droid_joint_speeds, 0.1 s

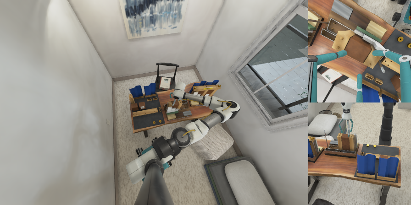R joints 85 96 -103 130 73 -74 -35, 372 -494 1012, 8 -6 -99, 33 95 -2, 79, tips 0 -46 199, 39 23 199, -40 23 199. Torso joints 506. Base. Camera 26 -45 2011, 39 -22 -89, -50 -86 -1

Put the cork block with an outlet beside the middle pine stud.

[-0.09, -0.78, 0.08, -0.10, -0.04, -0.33, 0.66, 0.55, 0.000, 0.000, 0.000, 0.000, 0.000, 0.000, 0.000, 0.000, 0.000, 0.000, 0.000, 0.000, 0.00]
